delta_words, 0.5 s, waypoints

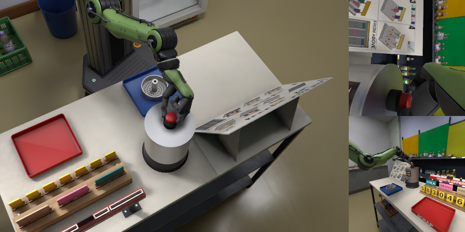R 76 947 506, -31 66 -69, 91 0 -42, 16, tips 16 27 124, 15 69 125, 6 45 63, -10 44 55. Base. Camera 2058, 8 88 47, 100 -9 0

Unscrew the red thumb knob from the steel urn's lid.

R left 1 up 2 near 2 tipaway 24 cw 36 tipright 24 open 6t500496500i500504500m500499501r500500500
